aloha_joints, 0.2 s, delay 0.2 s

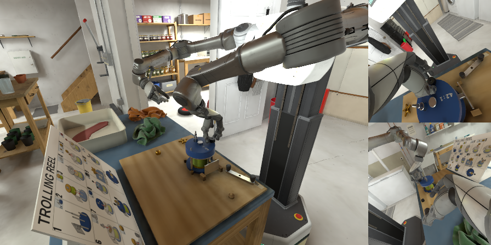R joints 54 66 -61 79 147 -80 -30, 538 -292 212, -71 41 -57, 50 87 0, 21, tips 15 24 122, 17 77 124, 7 47 80, -11 43 71. L joints 83 35 -92 99 124 -74 -102, 491 50 132, 1 1 -100, 99 16 1, 29, tips 15 -28 134, 26 -73 135, 6 -73 135, -11 -44 69. Torso joints 803. Base. Camera 852 558 498, -39 -82 -43, -89 44 -4
[1.457, 0.611, -1.608, 1.722, 2.163, -1.294, -1.781, 0.28, 0.015, -0.028, 0.134, 0.026, -0.073, 0.135, 0.006, -0.073, 0.135, -0.011, -0.044, 0.069, 0.950, 1.152, -1.062, 1.374, 2.571, -1.404, -0.525, 0.21, 0.015, 0.024, 0.122, 0.017, 0.077, 0.124, 0.007, 0.047, 0.080, -0.011, 0.043, 0.071, 0.803, 0.000, 0.000, 0.000]

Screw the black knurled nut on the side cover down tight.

[1.456, 0.804, -1.689, 1.927, 2.105, -0.769, -1.172, 0.21, 0.016, -0.033, 0.134, 0.026, -0.069, 0.135, 0.007, -0.070, 0.135, -0.011, -0.044, 0.071, 0.949, 1.152, -1.062, 1.370, 2.571, -1.407, -0.527, 0.21, 0.016, 0.024, 0.122, 0.017, 0.077, 0.124, 0.007, 0.047, 0.080, -0.011, 0.044, 0.071, 0.803, 0.000, 0.000, 0.000]
